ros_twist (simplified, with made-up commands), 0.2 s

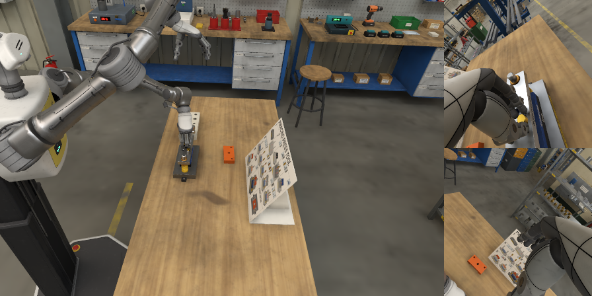R 659 129 573, 0 0 -100, 100 0 0, 104, tips 9 -10 133, 25 112 135, 7 113 135, -11 113 131. L 615 167 120, 0 0 -100, 0 100 0, 14, tips 16 -34 134, 25 -63 135, 6 -64 135, -11 -47 60. Base. Camera 495 -1002 1031, 20 75 -63, 97 -24 3

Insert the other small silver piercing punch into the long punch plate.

right_twist: {linear: {x: 0.000, y: 0.000, z: 0.000}, angular: {x: 0.00, y: 0.00, z: 0.00}}
right_gripper: {position: 0.104}
right_thumb: {thumb_x: 0.000, thumb_y: 0.000, thumb_z: 0.000}
right_index: {index_x: 0.000, index_y: 0.000, index_z: 0.000}
right_middle: {middle_x: 0.000, middle_y: 0.000, middle_z: 0.000}
right_ring: {ring_x: 0.000, ring_y: 0.000, ring_z: 0.000}
left_twist: {linear: {x: 0.000, y: 0.000, z: 0.000}, angular: {x: 0.00, y: 0.00, z: 0.00}}
left_gripper: {position: 0.028}
left_thumb: {thumb_x: -0.005, thumb_y: 0.016, thumb_z: 0.001}
left_index: {index_x: -0.002, index_y: -0.039, index_z: 0.000}
left_middle: {middle_x: 0.000, middle_y: -0.026, middle_z: 0.000}
left_ring: {ring_x: 0.000, ring_y: 0.012, ring_z: 0.028}
cmd_vel: {linear: {x: 0.000, y: 0.000}, angular: {z: 0.00}}
